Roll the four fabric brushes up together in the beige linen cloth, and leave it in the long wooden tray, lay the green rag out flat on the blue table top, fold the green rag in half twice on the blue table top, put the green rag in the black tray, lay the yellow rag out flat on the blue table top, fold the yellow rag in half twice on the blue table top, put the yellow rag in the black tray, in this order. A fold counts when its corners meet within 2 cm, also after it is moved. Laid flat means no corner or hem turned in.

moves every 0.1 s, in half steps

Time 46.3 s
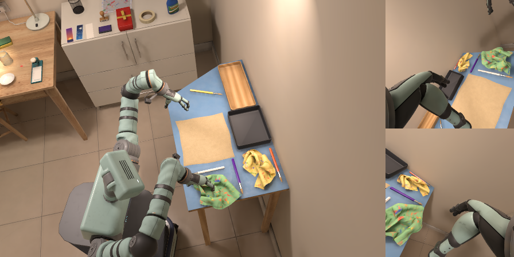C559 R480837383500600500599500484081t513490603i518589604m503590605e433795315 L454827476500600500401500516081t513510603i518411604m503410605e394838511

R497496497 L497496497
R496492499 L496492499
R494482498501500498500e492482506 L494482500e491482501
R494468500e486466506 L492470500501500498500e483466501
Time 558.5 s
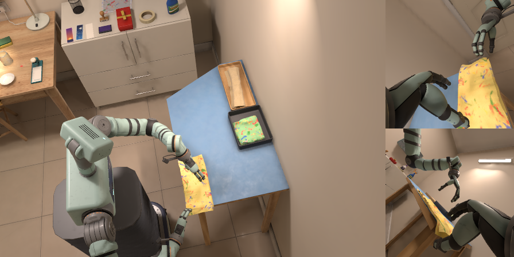C559 R460901372531569565530428562055t513506604i518573605m504573605e407858271 L471881416507600503429502571074t512504605i518418605m504418605e415877483

R506502500505486497500 L525496462518522510500
R506502502505484497500e549470511 L525498460518522510500
R506502500505484497500 L525498460518522508500
R506502500505486497500 L526498458518522508500
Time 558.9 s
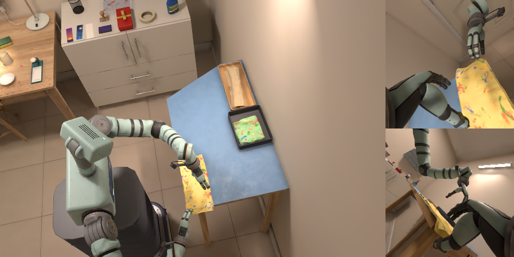C559 R461902372525565571521424562055t513506604i518573605m504573605e416852273 L477882407501598518443486581074t512504605i518418605m504418605e426868474

R506502502504486499500 L526498458519522506500e534466437
R505502504506484500500 L523500455519522506500e532460439
R505502504507484498500 L519500452519522506500e532446443
R505502504505486497500 L519500452522520505500e528446437
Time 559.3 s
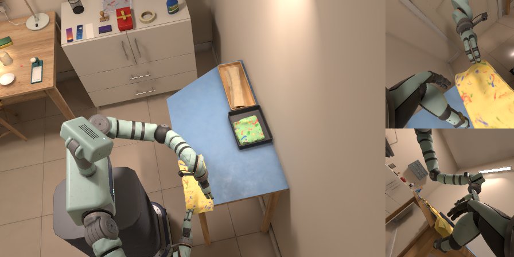C559 R463903372517562577513421560055t513506604i518573605m504573605e422851276 L483882397499594533459470586074t512504605i518418605m504418605e434858460

R506502508504486499500 L517502451522518503500e519454426
R505500510504486499500 L514510450520516504500
R505498510504488499500 L511522451520512504500
R503500511504490499500 L507530458516510503500e498468426
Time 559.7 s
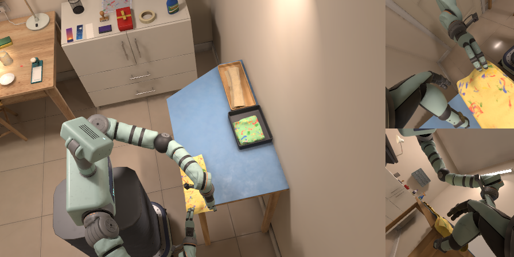C559 R464904374509558581507419558055t513506604i518573605m504573605e427852279 L487886386500588548470454584074t512504605i518418605m504418605e436849443

R501500509504492499500 L503528465512508502500e498466441
R500498506503494499500 L503516478508504500500e495474456
L500504494
L497498501
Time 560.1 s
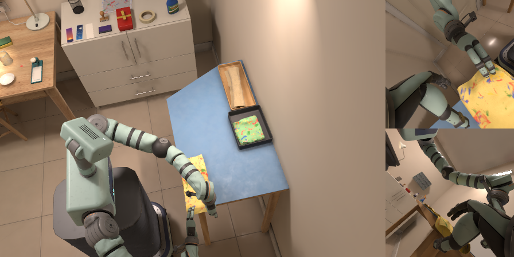C559 R465904375507557582505418557055t513506604i518573605m504573605e429853281 L488890382500585553473449582074t512504605i518418605m504418605e436843434

hold
hold
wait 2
L495496503
L494496505
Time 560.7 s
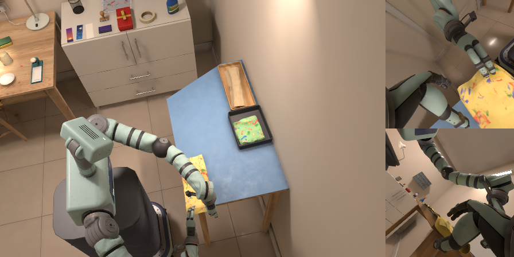C559 R465904375507557582505418557055t513506604i518573605m504573605e429853281 L487890382500585552472450582074t512504605i518418605m504418605e436844434

hold
hold
hold
R497500503t500496500i500505500m500504500
R497502510
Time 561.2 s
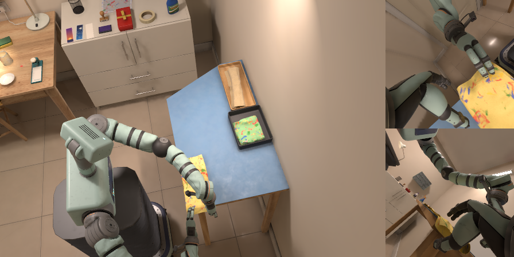C559 R465904375507557582505418557055t513506604i518573605m504573605e429853281 L487890382500585552472450582074t512504605i518418605m504418605e436844435

R496500520t500496500
R495498528i500501500
R495496530m500501500
R496496526
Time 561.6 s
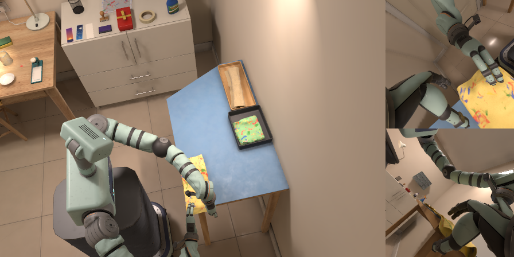C559 R464905380507557582505418557063t513502604i518577605m503577605e430856283 L487890382500585552472450582074t512504605i518418605m504418605e436844435

R496494520
R496492511
hold
hold
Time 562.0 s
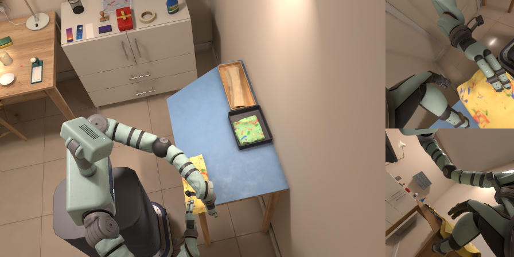C559 R464904383507557582505418557064t513501604i518577605m503577605e431856284 L487890382500585552472450582074t512504605i518418605m504418605e436844434

hold
R499492502t500506500i500495500m500494500
R500486500t500511500i500489500m500489500
R499486497t500512500i500489500m500488500
R497486495t500511500i500489500m500488500
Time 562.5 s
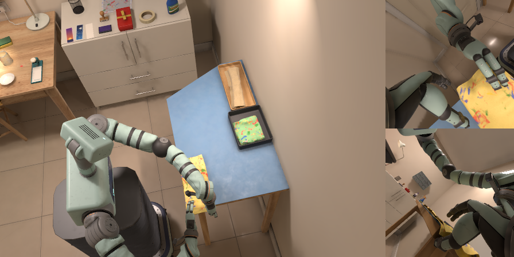C559 R464903383507557582505418557046t513510605i518568606m503568605e431855284 L487890382500585552472450582074t512504605i518418605m504418605e436844434

R497486495t500501500i500499500m500499500
R499486496t500505499i500497499m500499499
R499486496t500507499i500495499m500498499
R497486497t500509499
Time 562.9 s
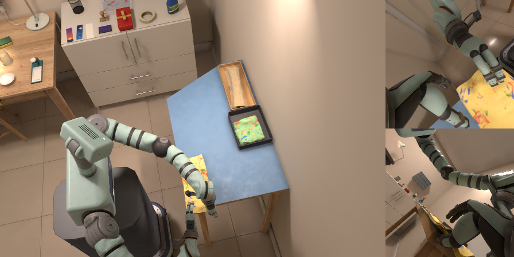C559 R464900381507557582505418557035t513516604i518563605m503564605e430853282 L487890382500585552472450582074t512504605i518418605m504418605e436844435

R497488497t500500501i500499501m500499501
R499488497t500499501i500501501
R498488499t500504500i500497500m500498500
R497490501t500501500i500498500m500498500
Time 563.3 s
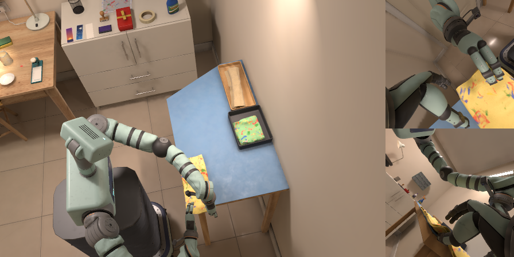C559 R464898380507557582505418557031t513518605i518561606m504562605e430852281 L487890382500585552472450582074t512504605i518418605m504418605e436844435

R497492501t500503499i500497499
R496494499t500498500i500501500m500499500
Ri500501500m500499500
hold
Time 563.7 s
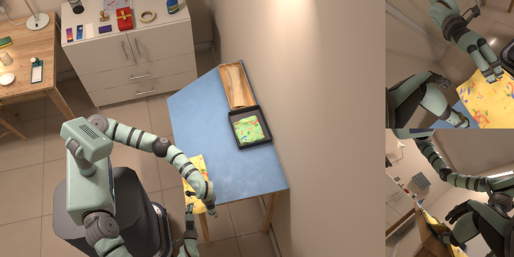C559 R464898380507557582505418557028t513519604i518560605m504560605e430851281 L487890382500585552472450582074t512504605i518418605m504418605e436844435

hold
Rt500504500i500495500m500495500 L496502501502500501500t500505499i500495499m500495500
L494508498
R498498499t500505500m500495500 L492512498504500499500i500496500e497492489
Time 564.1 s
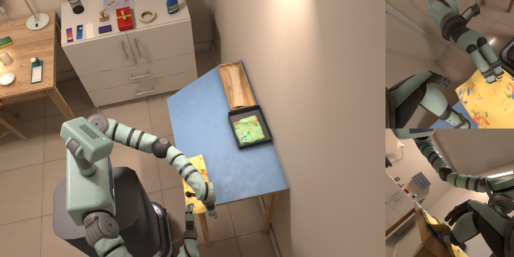C559 R464898380507557582505418557023t513521604i518557605m504557605e430851281 L487891382500585553473449581081t512508604i518414605m504414605e435844433

R497498497t500504500i500495500m500495500 L490514497506500500500m500498500e498490487
R496500499t500504500i500495500m500495500 L492516500504500501500e498494485
R498500499i500495500m500495500 L492518500503500503500e494498486
R498500499t500504500i500495500m500495500 L493518502e495502488
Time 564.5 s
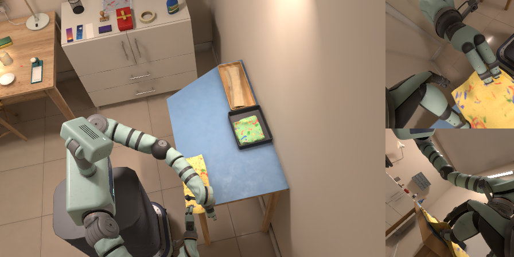C559 R464898379507557582505418557012t513526604i518551605m504550605e429851281 L486896381499582557473445579081t512509604i518413605m504412605e435843431

R496500499t500504500i500495500m500495500 L493520502502500501500e496504492
R496500499t500504500i500495500m500495500 L492520504e496504492
R499500497t500504500i500495500m500495500 L492518506e499506497
Rt500504500i500494500m500495500 L491514508e501504503
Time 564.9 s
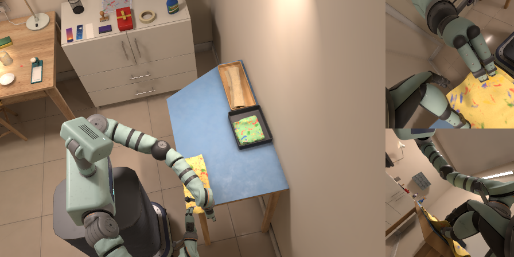C559 R464899379507557582505418557003t513530604i518546606m504545605e429851281 L485900382499582557473444579081t512509604i518413605m504412605e435844431

R496500501t500504500i500494499m500495500 L493512510500500500500e502502507
Rt500505500i500494499m500495500 L495506517e506500514
Rt500506499m500495499 L493502523e507500523
Rt500505499i499497499m500497499 L493498523e509496526
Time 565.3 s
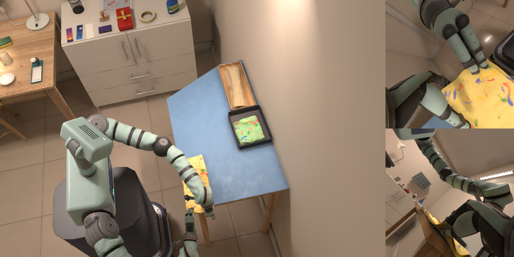C559 R464899378507557582505418557000t513530606i519542605m503542607e429851281 L484903385499582558474444579081t512509604i518413605m504412605e436844436

R497496501t500511497i499494498m500495498 L492496520e506494521
Rt501515495i498492497m501494497 L493496517e504498514
L494494513e503500509
L496496507
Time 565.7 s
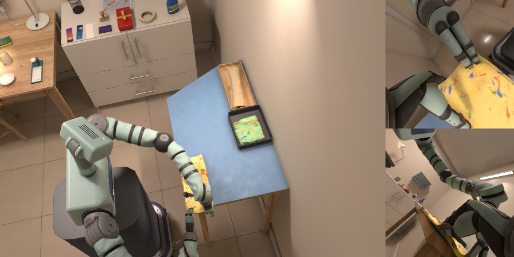C559 R464899378507557582505418557000t512531605i517542605m504542607e429851281 L483903388499582558474444579081t512509604i518413605m504412605e437843440

Rm500494497
hold
hold
L497494501t500491501i500505500m500506500
L497490501t500486501i500511500m500511500
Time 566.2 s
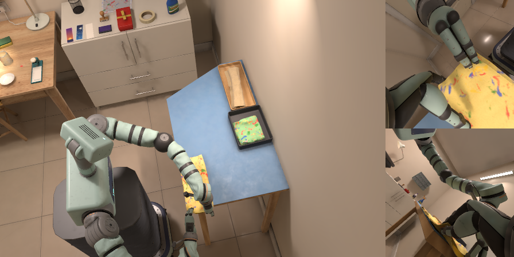C559 R464899378507557582505418557000t512531605i517542605m503541607e429851281 L483903388499582558474444579081t512509604i518413605m504412605e437843440

L498488499t500486500i500512500m500512500
L498488499t500489500i500511500m500512500
L498490499t500489500i500512500m500512500
L498490499t500487500i500512500m500512500
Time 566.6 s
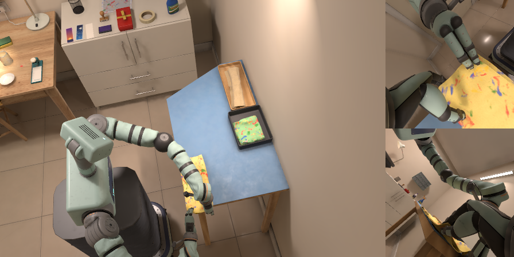C559 R464899378507557582505418557000t512531605i517542605m503541607e429851281 L483901388499582558474444579050t512492605i518429605m504428605e437842440

L498488499t500492500i500512500m500512500
L498488499i500505500m500505500
L498490499t500497500m500505500
L498490499t500497500i500499500m500499500
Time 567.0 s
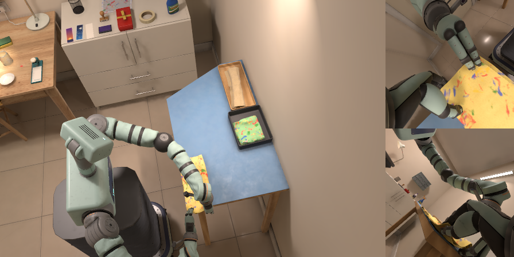C559 R464899378507557582505418557000t512531605i517542605m503541607e429851281 L484899387499582558474444579033t512484605i518438605m504438605e438841440

L498492499t500499500i500502500m500501500
L498494499t501495499i500506499m500503499
L497494501t500499500i500501500m500501500
L497492501t501493499i500503500m500502500
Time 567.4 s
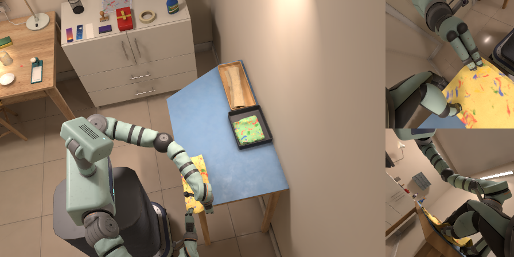C559 R464899378507557582505418557000t512531605i517542605m503541607e429851281 L484898387499582558474444579026t513480604i518442605m504440605e438841439

Lt500501500i500499500
L498496499t500501500
hold
L499498497
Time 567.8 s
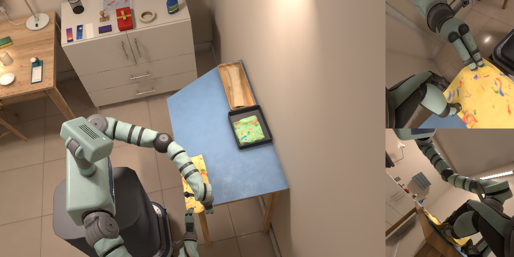C559 R464899378507557582505418557000t512531605i517542605m503541607e429851281 L484898386499582558474444579026t513480604i518441605m504441605e437840438

L499498497
L498498499
L498498499
L498498499
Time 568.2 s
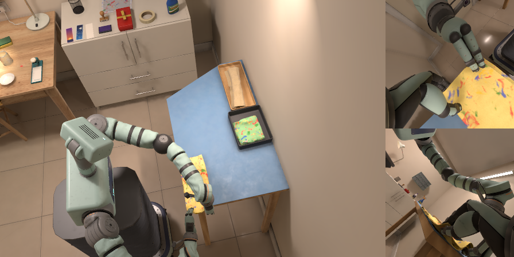C559 R464899378507557582505418557000t512531605i517542605m503541607e429851281 L484898386499582558474444579026t513480604i518441605m504441605e437840437

L498498499
Le501492490
L497496501
hold
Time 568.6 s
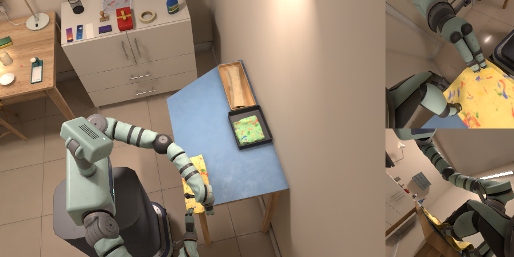C559 R464899378507557582505418557000t512531605i517542605m503541607e429851281 L485898385499582558474444579026t513480604i518441605m504441605e437839436

L497496501
hold
Lt500498500i500502500m500503500
Lt500496500i500504500m500505500
L496498501m500505500
Lt500496500i500504500m500505500
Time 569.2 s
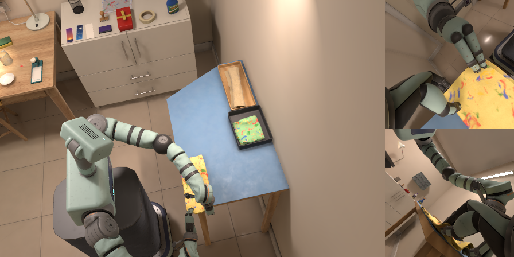C559 R464899378507557582505418557000t512531605i517542605m503541607e429851281 L485898385499582558474444579021t513478604i518443605m504444605e437839436

Lt500497500i500504500m500505500
L497496501t500497500i500504500m500505500
Lt500497500i500504500m500505500
Lt500496500i500504500m500505500
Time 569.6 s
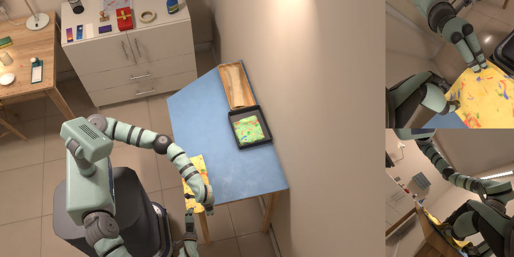C559 R464899378507557582505418557000t512531605i517542605m503541607e429851281 L485898385499582558474444579012t513474604i518448605m504451605e437839436

Li500504500m500505500
Lt500496500i500504500m500505500
Lt500496500i500504500m500506500
Lt499496500i500505500m500506500
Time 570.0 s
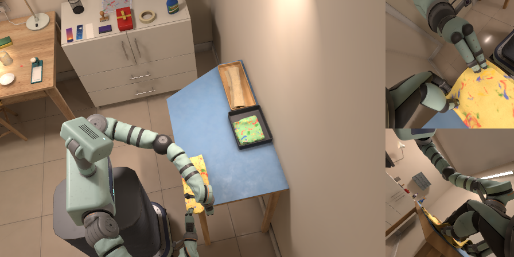C559 R464899378507557582505418557000t512531605i517542605m503541607e429851281 L485898385499582558474444579002t513470604i518453605m504456606e437839436

Lt499496500i500505500m500506499
Lt500495500i500505500
Lt500493500i500506499m500504499
Lt500498499i500506498
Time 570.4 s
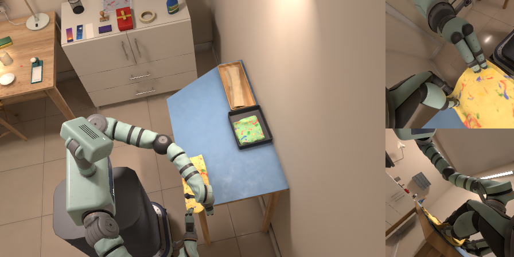C559 R464899378507557582505418557000t512531605i517542605m503541607e429851281 L485898385499582558474444579000t513470606i518456606m503459607e437839436

Lt500491497i499505498m500505498
Lt500486495i498508497m501506496
Lt501484495i498508497m501506497e500494494
L497498501
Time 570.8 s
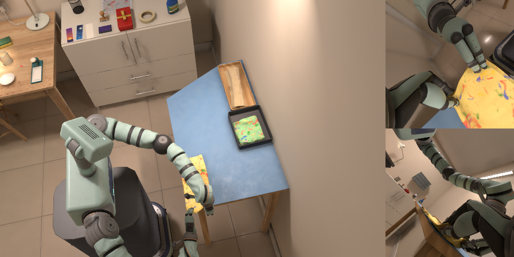C559 R464899378507557582505418557000t512531605i517542605m503541607e429851281 L485899385499582558474444579000t513469605i518458605m503460606e437839436

L498498499
L499498497e498492487
L499498497e498488485
L499498497e498492487
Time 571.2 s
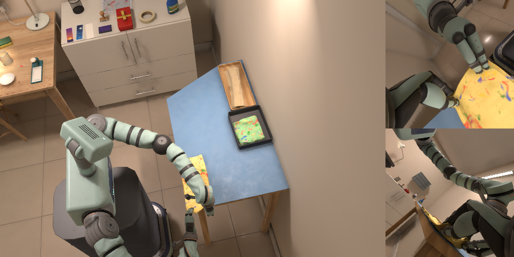C559 R464899378507557582505418557000t512531605i517542605m503541607e429851281 L485899384499582558474444579000t513469606i517458605m504460607e437837434

L498498499e500496487
L498496499e500496487
L498496499e498496487
L498498499e498496487
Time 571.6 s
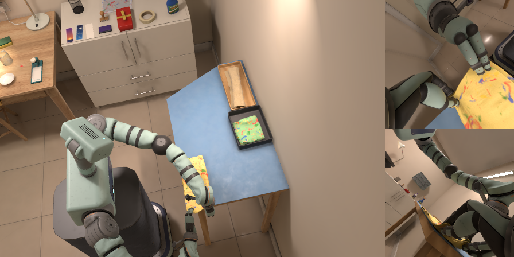C559 R464899378507557582505418557000t512531605i517542605m503541607e429851281 L485899383499582558474444579000t513469606i517458605m504460607e437835433

L496498499e497498489
Le499500491
L497496501
hold
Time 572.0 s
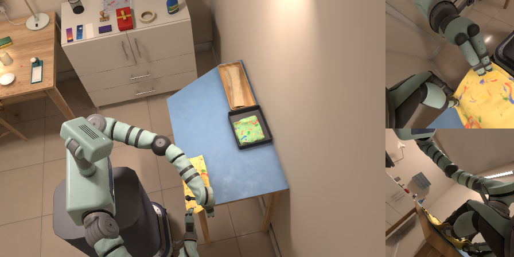C559 R464899378507557582505418557000t512531605i517542605m503541607e429851281 L486899383499582558474444579000t513469606i517458605m504460607e437834432

hold
Re509494505
Re520480508
Re531468514
